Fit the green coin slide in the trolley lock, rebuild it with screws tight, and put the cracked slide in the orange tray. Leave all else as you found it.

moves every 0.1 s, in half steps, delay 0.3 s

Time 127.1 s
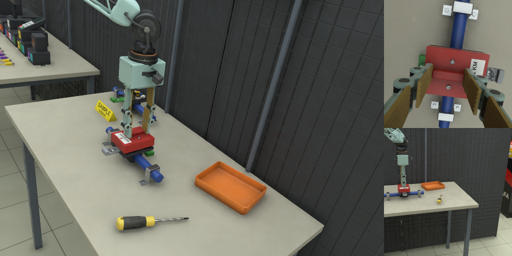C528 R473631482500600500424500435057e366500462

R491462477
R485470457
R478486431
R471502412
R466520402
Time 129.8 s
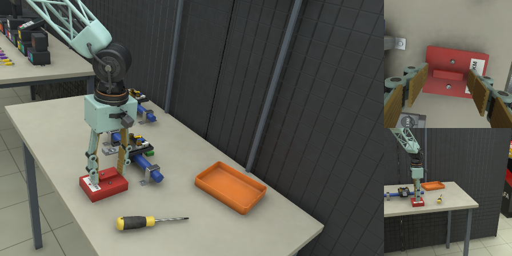C528 R459647441500600500424500435074e365493438

R510456565500500500460
R511460581500500500460
R515470591500500500460
R515478591500500500460
R513488581
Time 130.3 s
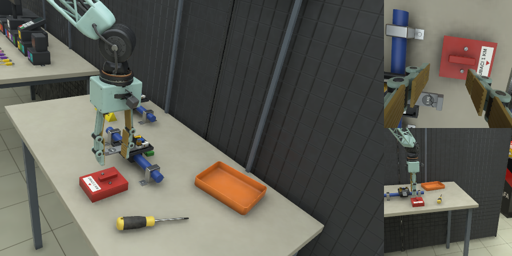C528 R461637451500600500424500435062e362489443

R512494567
R507498547
R504502526
R501502512
hold
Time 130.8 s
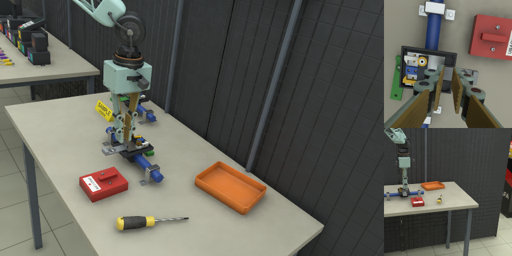C528 R464632472500600499424499435016e362491456

hold
hold
R502506498
R502512498
R502522498
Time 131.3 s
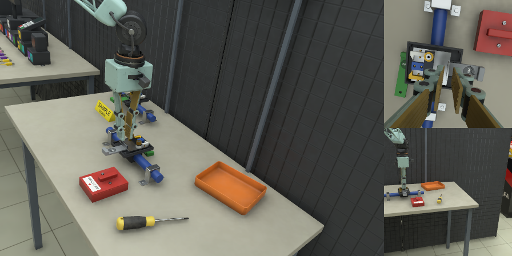C528 R464633475500600500424500435016e362491458

R500528500
R500530500
R500526500
R500514500
R500506500
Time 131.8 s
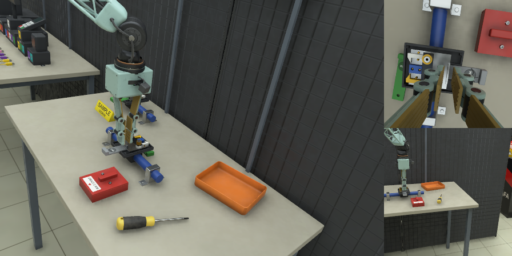C528 R465637474500600500424500435016e363494458

R500502500
R500502500500500500484
hold
hold
hold
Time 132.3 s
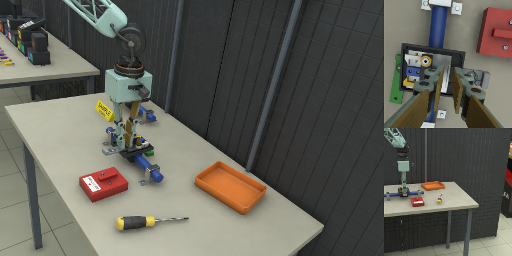C528 R465640474500600500424500435016e365495458

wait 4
R500498500
R500496500
R500490500502500498500
R500484500
R498476498502500498500
R500474500502500498500
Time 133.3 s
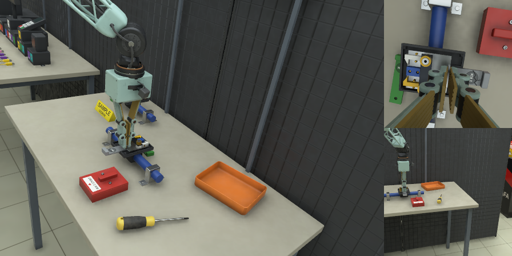C528 R465640474500600500424500435003e365496458

R500468500
R498466500
R490466497
R478470495
R456480491
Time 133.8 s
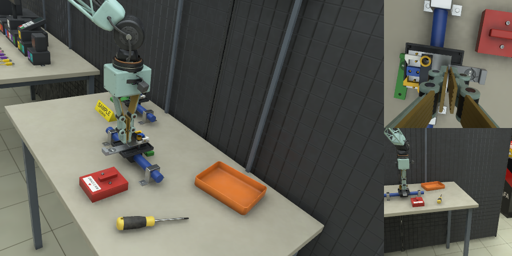C528 R465635474502600502424502435003e362491457

R436492490
R423502487
R415512485
R413522485
R415530485
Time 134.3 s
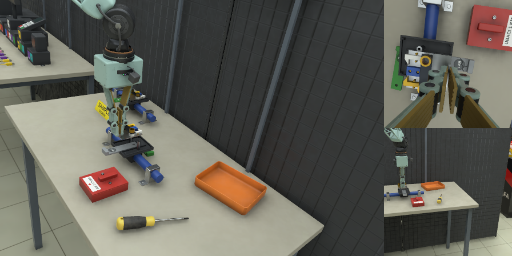C528 R456629473503600502424503435003e356481456

R423542485
R431554488
R446564491
R458566494
R474564494
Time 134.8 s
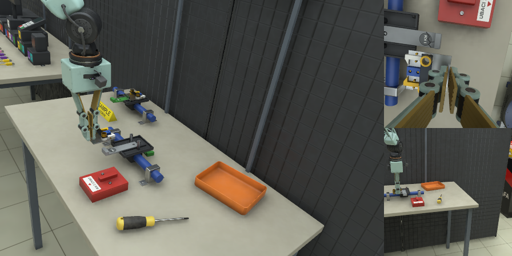C528 R435636469503600502424504435003e347470454

R486556497
R496540500
R498526500
R500514500
R500506500500500498510
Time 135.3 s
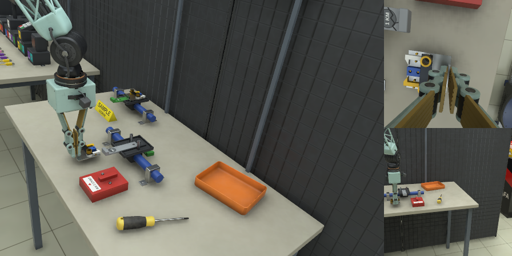C528 R425653467502600501424502435003e351475454

R500500500
R500500500500500500500
R500500500
hold
hold
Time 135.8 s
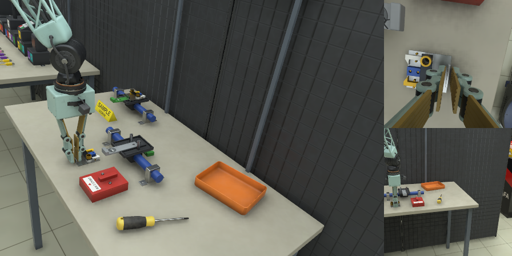C528 R425657467502600501424502435015e353478455

R500494500
R500488500
R502474500498496502500
R506464500498488502500
R512456501498474502500
R518454499498462502532
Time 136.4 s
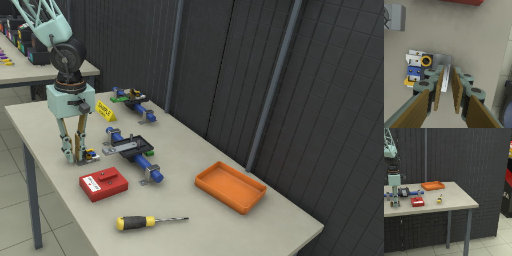C528 R425655467502600501424502435016e352477455

R526460500500448502500
R530466498500438502500
R534472498500434500500
R534476498500432500500
R534478498500432500500
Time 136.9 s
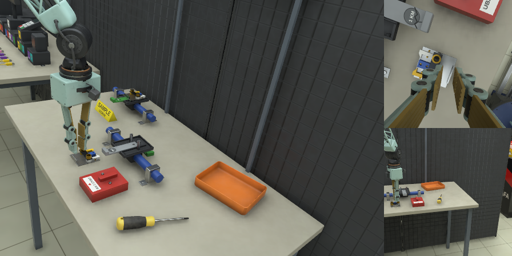C528 R428645467500600500445500417027e349473454

R538480498500434500500
R538480498500434498500
R538482496500434498500
R540486496500434498500
R544490499500438500500
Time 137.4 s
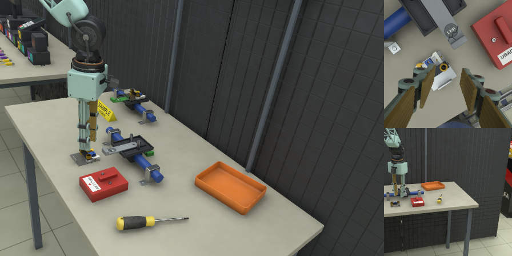C528 R438638466499600500503500400048e351475454

R546492499500448500500
R544496499500462498500
R534500498500478498500
R524502497500490498500
R512502499
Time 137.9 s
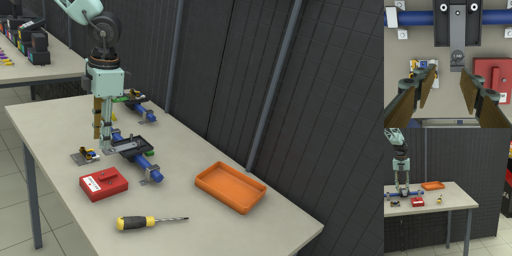C528 R449634466499600500556501417048e355480453

hold
R500500502500500498500
hold
R500500500
R500506500
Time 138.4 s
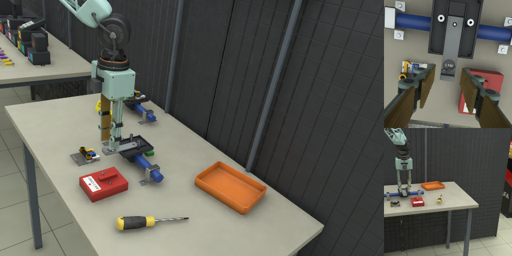C528 R454635466499600500565501424048e358484453

R500512500
R500522500
R502528500
R502530500
R500524500
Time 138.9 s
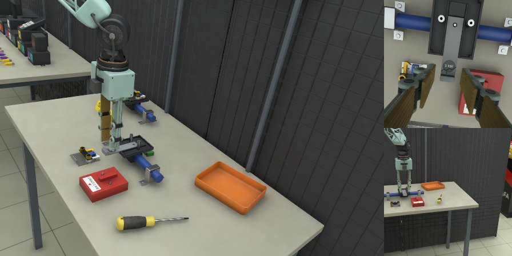C528 R454635466500600500565500424048e358484453

R500514500
R500508500
hold
hold
R500500500500500500460
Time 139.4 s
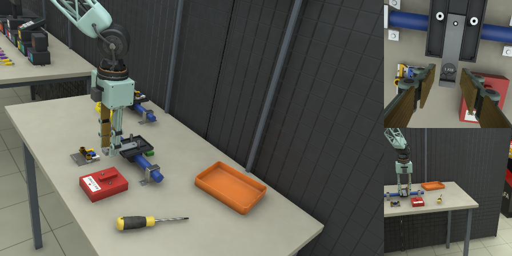C528 R454642466500600500565500424048e360487453

R500500500500500500460
R500500500500500500460
R500500500500500500460
R500500500500500500470
hold
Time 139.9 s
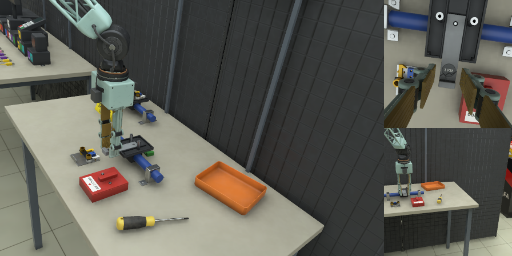C528 R454642466500600500565500424043e360488453

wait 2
R500498500
R500494500
R500486500
R500478500
R500470500
R500462500
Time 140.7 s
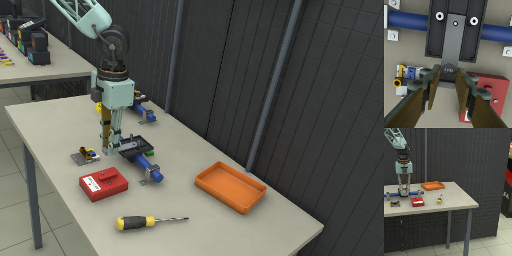C528 R454642466500600500565500424029e360487453

R504456500
R508454498500504500500
R520462499500514502500
R534470500500528502500
R546486501500542500500
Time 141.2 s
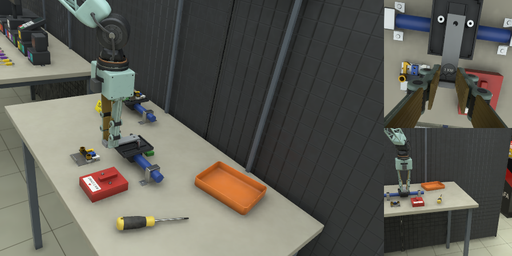C528 R455633466500600500565500424029e357483453

R552496499500554500500
R556504499500564498500
R556506501500568498500
R552508501498568498500
R552508499498568498500
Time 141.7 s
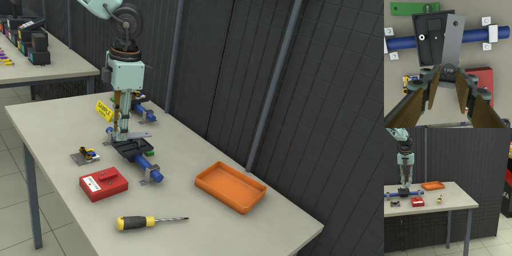C528 R463627466499600500540500408029e361488452

R552512499500568496500
R552512499500566496500
R552516501500564496500
R554522501500562498500
R548530499500550498500
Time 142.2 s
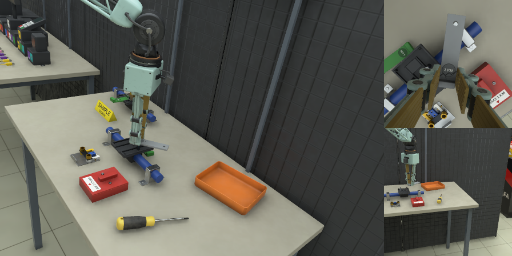C528 R477628466499600500479499402029e369502453

R542532498500536498500
R530528500500522496500
R520520501500510496500
R510510501
hold
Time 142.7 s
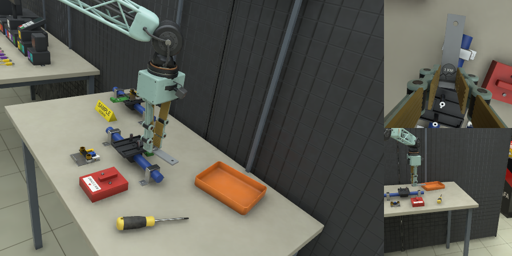C528 R490634466498600500435499424029e377521453

hold
hold
B500498501
B500493503
B500486506
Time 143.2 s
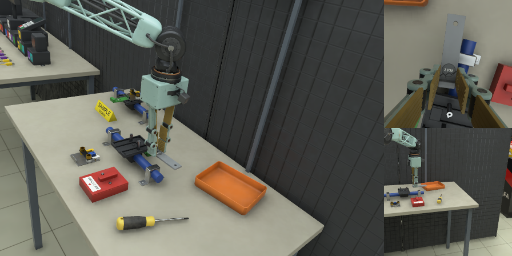C528 R493637466500600500432500427029e379524453

B499477509
B499469512
B499462514
R500502500 B498455517
B498449520
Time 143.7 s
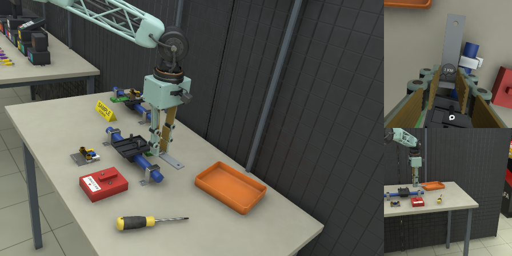C528 R495637466500600500433500426029e381524451

B497444522
B495440524
B494435525
B492432526
B490431527
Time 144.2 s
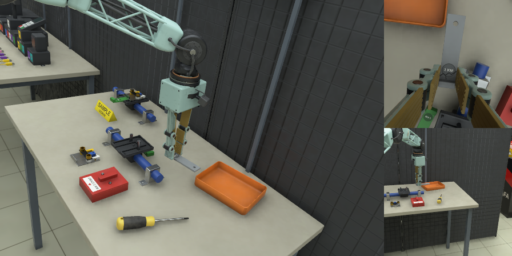C528 R508637465500600500438500421029e395524443

B490430528
B489430528
B486431527
B485433527
B485435526
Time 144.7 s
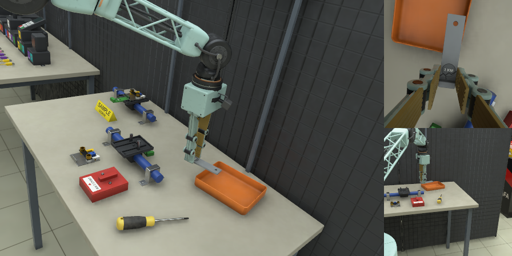C528 R524637464500600500446500416029e414524431

B485439525
B485444522
B485450520
B486455518
B487462516
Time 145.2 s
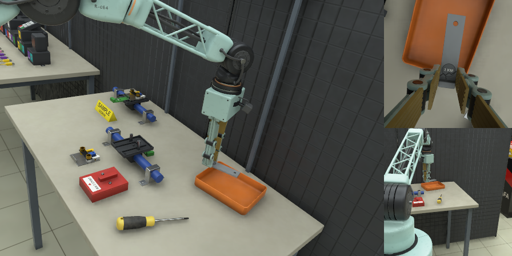C528 R538637462500600500454500411029e432524419

B489469513
B492476510
B494483507
R500500500 B496490504
hold
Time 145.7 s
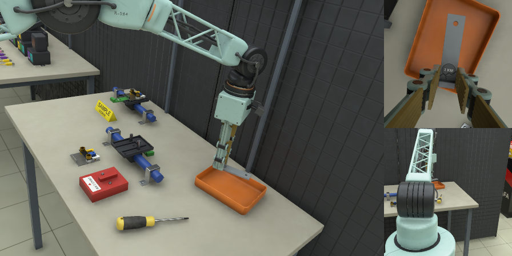C528 R546637460500600500460500408029e443525410

hold
hold
hold
hold
R500508500
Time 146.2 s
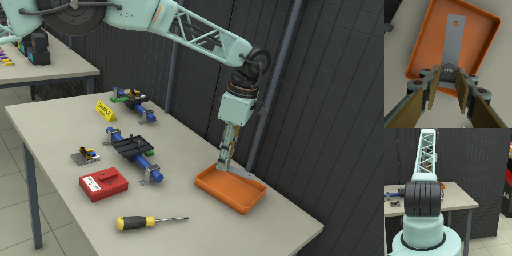C528 R548637459500600500461500408029e445525408

R500520500
R498542500
R498556500
R498564502
R500558502
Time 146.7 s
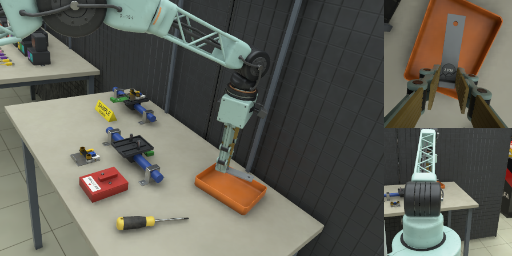C528 R548640459500600500461500408029e445525408

R498546500
R500532500
R500516500
R500506500500500500515
R500502500
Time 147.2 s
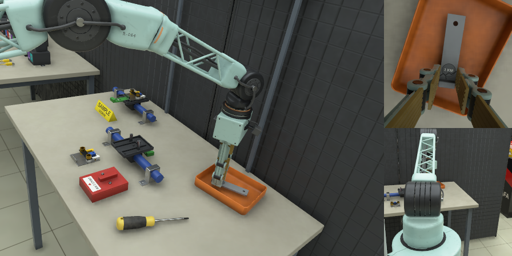C528 R547654459500600500461500408029e447532409

hold
hold
hold
hold
R500494500
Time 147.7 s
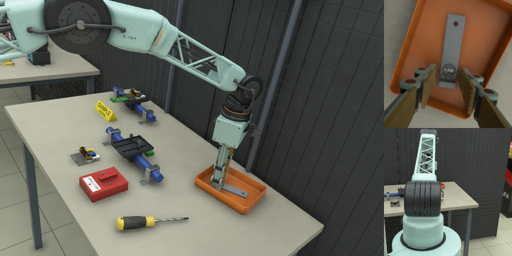C528 R548656460500600500461500408044e448533409

R498486500
R494472502500498500500
R488460507500496500500
R471452518500488500500
R452456531500478500479
R429464546500464500500
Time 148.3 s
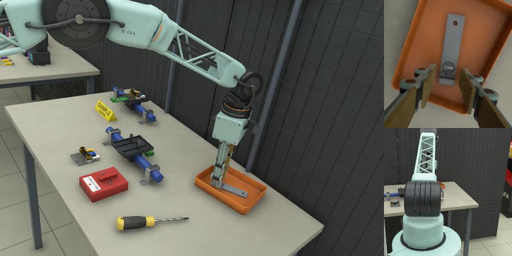C528 R547652460500600500462500407044e447531409

R413476555498452500500
R404488558498444502500
R402496560498440502500
R402502560500438502500
R402504562500440502500
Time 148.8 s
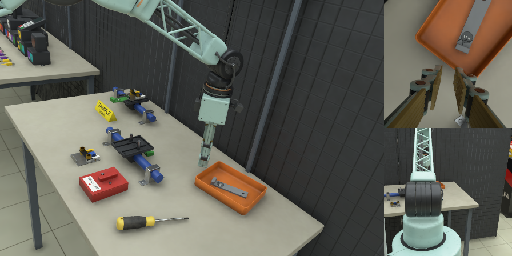C528 R530643470501600500491501400023e437513414

R404508560500444504500
R406514559500452504500
R415518553500464504500
R427518546500476502500
R450516531
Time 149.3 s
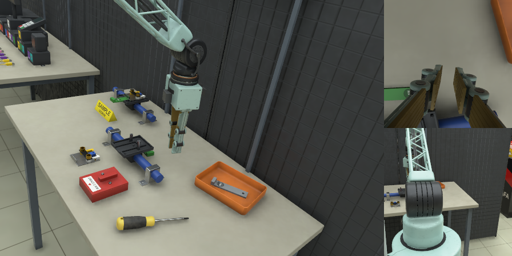C528 R505644486501600500543500410023e423500424

R471512518
R488506507
hold
hold
hold
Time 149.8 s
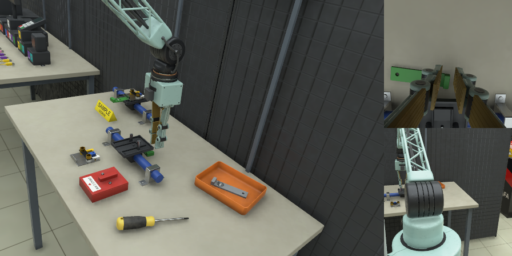C528 R490648495501600500556499417023e415497431

R498506498
R494512494
R492522492
R491528489
R490528491
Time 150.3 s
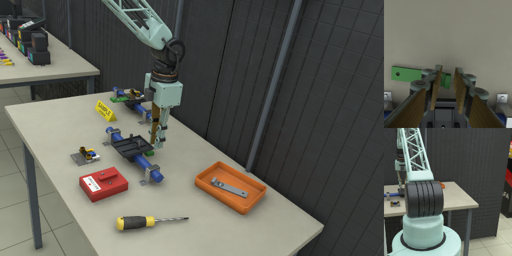C528 R490649494500600500556500417023e416497431

R492524494
R498514498
R500510500
hold
hold
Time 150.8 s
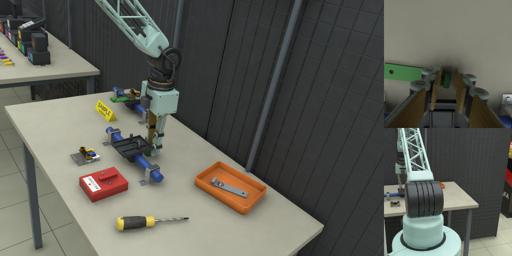C528 R488655492500600500556500417023e416499431

R500500500500498500477
hold
R500500500500500500500
hold
hold
hold
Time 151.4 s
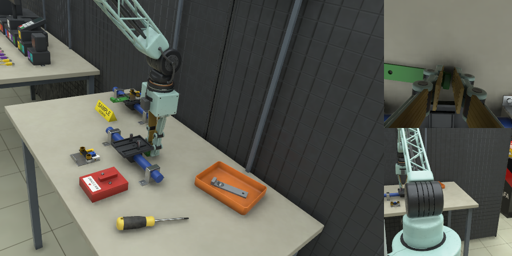C528 R488656492500600500557500418012e417499432

R500498500
R502494502
R506482504
R510470507
R512452507500506500500
R510438507500514500500
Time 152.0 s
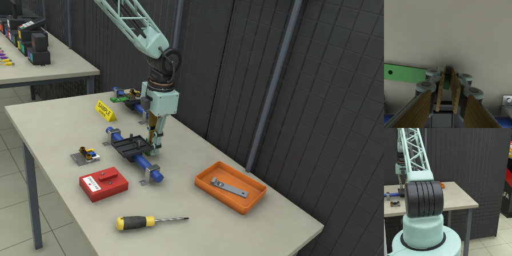C528 R488655492500600500556500417011e416499432

R504426502500528500500
R494424496500540502500
R481434483500552502500
R470448472500560502500
R456462461498564502500
